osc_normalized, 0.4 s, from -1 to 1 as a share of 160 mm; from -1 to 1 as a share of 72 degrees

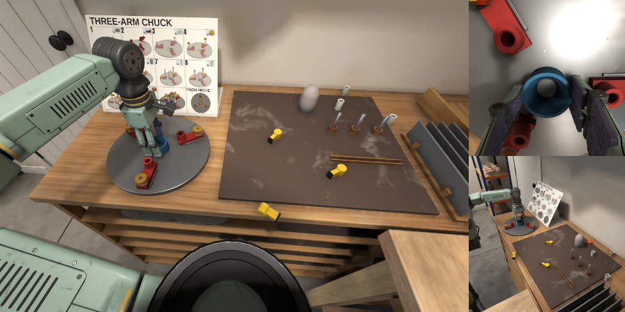R 648 199 903, 0 0 -100, -99 15 0, 57. Camera 232 -4 1337, 63 -4 -78, -6 -100 0

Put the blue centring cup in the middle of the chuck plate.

[0.000, 0.002, -0.001, 0.000, 0.000, 0.000, -0.11]
